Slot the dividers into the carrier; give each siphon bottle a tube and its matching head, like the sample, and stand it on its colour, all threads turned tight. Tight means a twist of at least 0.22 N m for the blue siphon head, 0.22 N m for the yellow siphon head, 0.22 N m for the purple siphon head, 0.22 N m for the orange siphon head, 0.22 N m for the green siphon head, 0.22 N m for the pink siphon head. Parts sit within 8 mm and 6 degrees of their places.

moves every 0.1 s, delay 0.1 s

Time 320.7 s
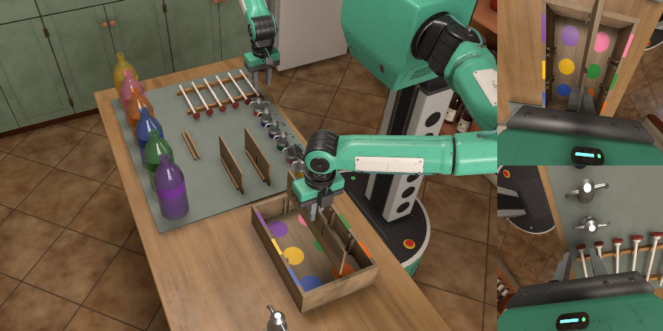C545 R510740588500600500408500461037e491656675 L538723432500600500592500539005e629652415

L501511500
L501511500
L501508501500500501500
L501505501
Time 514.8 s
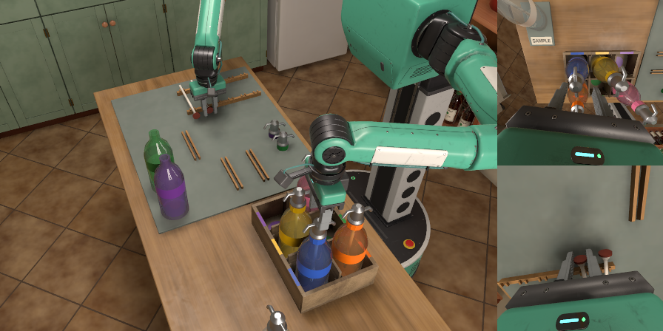C545 R465753570500600500407500462025e482646646 L535691410498600499479500598050e629648415

R500452486491502498500 L495498564500497499500
R499450472485504497500 L494499565500497500500
R497449461480505495500 L494500566501497500500e478492503
R497450456477506494500 L495499566501497500500e475490504
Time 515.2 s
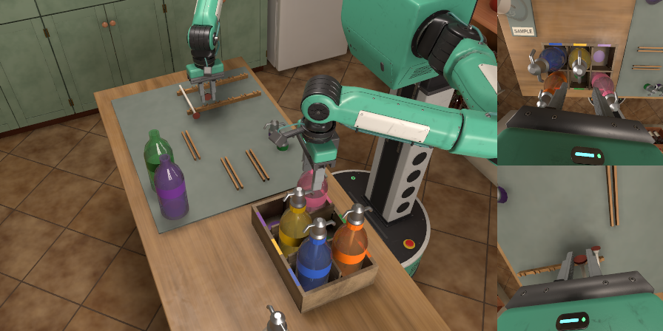C545 R465734564502599488406497465025e485643654 L533689435499600499475501597050e625646416

R497450455475506494500 L495499565500497500500e470489506
R497450455475506495500 L495499566500497500500
R497450455475506495500 L495500565501497500500
R496449454475506494500 L495503565501497500500
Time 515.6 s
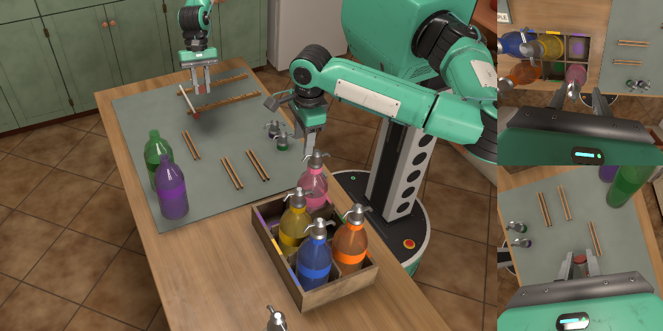C545 R464713544508589454403495474025e485644657 L531689463499600498471501596050e613642418

R496449455475506494500e497510494 L496513562501497499500e457494514
R496449455475506494500e496510491 L496523558501497500500e457498516
R496448456475506495500 L496535550500497500500
R497451459477506495500 L497544543500498500500
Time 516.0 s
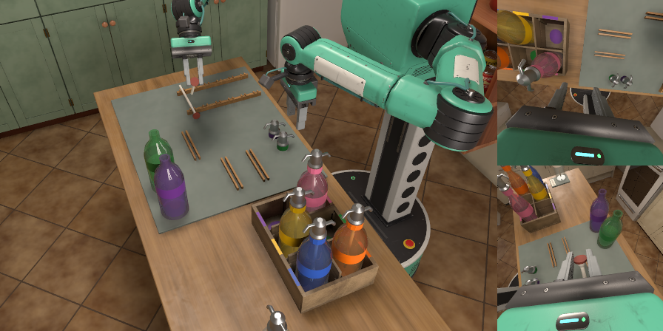C545 R462691525509566425401496485025e484648655 L529694489499600499466501594050e596639424

R498463470482505496500 L498550539501498500500
R500476481489503498500 L498551538501498501500
R500488491494502499500 L498550538500497501500e463523520
R501494497 L498548541e460523526
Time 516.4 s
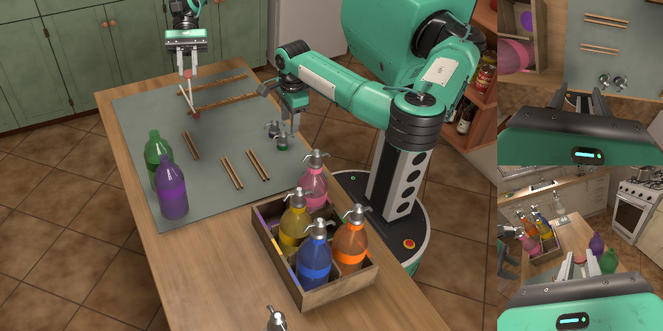C545 R460676511507544411400499492025e483652651 L527715506499600499463500593050e580647431

R501498500499500500500 L497541546500499500500e459524530
L497534547500499500500e460523534
L498523539e470515527
L499512527e481511519
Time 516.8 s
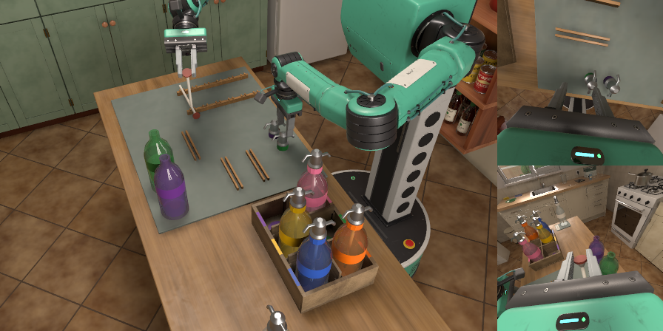C545 R460675510507542409400500493025e483652650 L525733525500600499461501592050e562657443

L500504513e490506508
hold
hold
hold
